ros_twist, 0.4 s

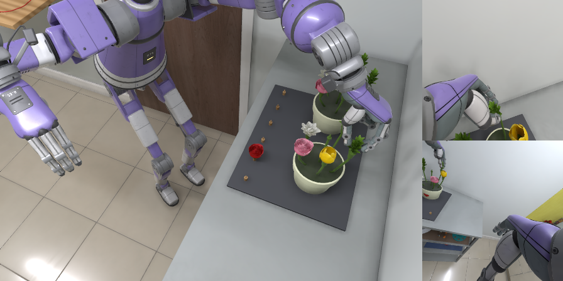R 390 -393 1196, 0 0 -100, 100 0 0, 96, tips 15 -12 123, 21 106 124, 4 106 125, -13 107 122. L 755 99 1105, 12 -22 -97, -86 -50 0, 20, tips 15 -28 124, 23 -63 126, 4 -62 125, -10 -43 56. Base. Camera 863 -381 1666, -48 36 -80, 65 76 -5

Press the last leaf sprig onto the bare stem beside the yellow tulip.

right_twist: {linear: {x: 0.000, y: 0.000, z: 0.000}, angular: {x: 0.00, y: 0.00, z: 0.00}}
right_gripper: {position: 0.096}
right_thumb: {thumb_x: 0.000, thumb_y: 0.000, thumb_z: 0.000}
right_index: {index_x: 0.000, index_y: 0.000, index_z: 0.000}
right_middle: {middle_x: 0.000, middle_y: 0.000, middle_z: 0.000}
right_ring: {ring_x: 0.000, ring_y: 0.000, ring_z: 0.000}
left_twist: {linear: {x: 0.001, y: 0.000, z: 0.005}, angular: {x: 0.01, y: 0.00, z: -0.01}}
left_gripper: {position: 0.005}
left_thumb: {thumb_x: 0.000, thumb_y: 0.000, thumb_z: 0.000}
left_index: {index_x: 0.000, index_y: 0.000, index_z: 0.000}
left_middle: {middle_x: 0.000, middle_y: 0.000, middle_z: 0.000}
left_ring: {ring_x: 0.000, ring_y: 0.000, ring_z: 0.000}
cmd_vel: {linear: {x: 0.000, y: 0.000}, angular: {z: 0.000}}
